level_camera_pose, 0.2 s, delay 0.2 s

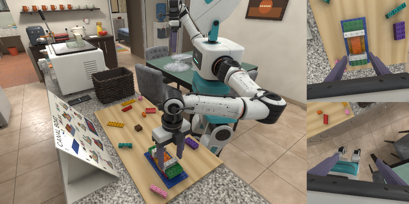R 121 268 1115, 0 100 0, -2 0 100, 128. L 50 519 421, 0 100 0, 86 0 52, 75. Base. Camera 601, -2 52 85, 100 3 0
R530567529500600500498500600128 L512630355500600500586500552075 B500500500

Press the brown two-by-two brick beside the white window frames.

L503625371499600500584501554075
